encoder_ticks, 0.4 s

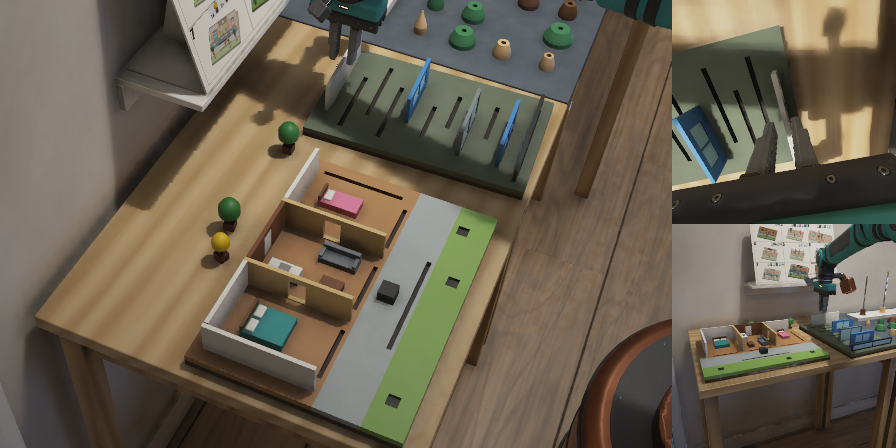R joints 31 20 85 1 72 75, 752 -405 851, 3 -1 -100, 96 -27 3, 18. Camera 702 811 1830, 2 -66 -75, -99 -9 5
2396,2280,3016,2055,2872,2901,18

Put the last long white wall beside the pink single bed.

2395,2285,3030,2055,2852,2901,18
